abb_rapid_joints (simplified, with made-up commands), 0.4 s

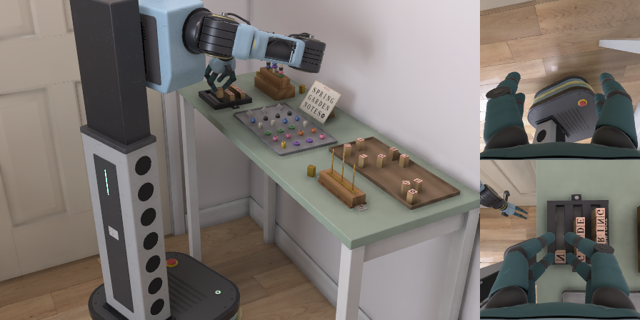R joints 70 25 -90 119 58 -65 117, 360 76 897, 16 44 -88, 94 -35 0, 13, tips 19 -15 131, 19 15 131, -19 16 131, -19 -15 132. L joints 15 48 -102 63 -155 15 44, 145 378 464, 0 0 -100, 87 -49 0, 112, tips 19 66 131, 19 -66 131, -19 -66 131, -19 66 131. Torso joints 695. Base. Camera -977 -1303 1626, 64 61 -47, 69 -73 -1
T_ROB_R: MoveAbsJ [70.4,25.4,-90.2,119.2,58.1,-65.4,116.8], v10, fine, tool0;
T_ROB_R: g_MoveTo 13.3;
T_ROB_R: Set_thumb [18.6,-14.9,131.1];
T_ROB_R: Set_index [18.6,14.6,131.2];
T_ROB_R: Set_middle [-18.6,15.7,131.2];
T_ROB_R: Set_ring [-18.6,-15.0,131.9];
T_ROB_L: MoveAbsJ [15.2,48.2,-102.0,62.8,-155.1,14.5,44.4], v10, fine, tool0;
T_ROB_L: g_MoveTo 111.7;
T_ROB_L: Set_thumb [18.5,66.1,131.0];
T_ROB_L: Set_index [18.6,-66.1,131.0];
T_ROB_L: Set_middle [-18.6,-66.1,131.0];
T_ROB_L: Set_ring [-18.6,66.1,131.0];
Set_torso [695.0];
Set_base [0.0,0.0,0.0];

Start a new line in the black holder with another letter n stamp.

T_ROB_R: MoveAbsJ [69.6,25.6,-90.7,118.9,57.1,-64.6,116.6], v20, fine, tool0;
T_ROB_R: g_MoveTo 14.2;
T_ROB_R: Set_thumb [18.6,-15.1,131.2];
T_ROB_R: Set_index [18.6,15.5,131.5];
T_ROB_R: Set_middle [-18.6,10.7,130.3];
T_ROB_R: Set_ring [-18.6,-10.6,129.9];
T_ROB_L: MoveAbsJ [15.2,48.2,-102.0,62.7,-155.1,14.4,44.4], v10, fine, tool0;
Set_base [0.0,-0.1,0.0];
